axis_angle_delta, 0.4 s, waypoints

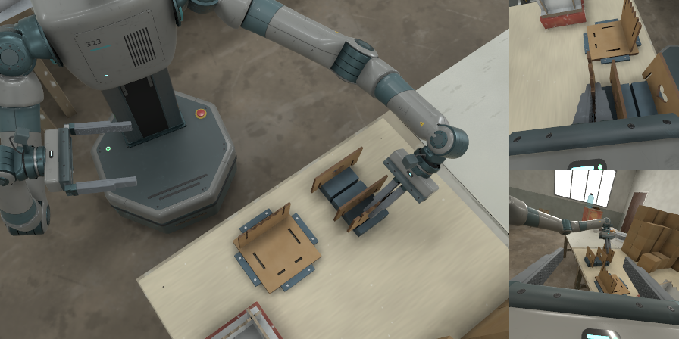R 429 -71 342, 23 96 -15, 97 -22 8, 128. L 707 424 113, 13 -64 -76, -98 -20 0, 6. Base. Camera 952 -2 1298, -36 16 -92, 40 92 0

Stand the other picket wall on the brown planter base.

right position: 0.0 -0.1 0.1
left position: 0.3 -6.7 4.0; rotation: -0.67 0.66 0.33 0.1; gripper: 0.0
base: 0.0 -0.1 0.0
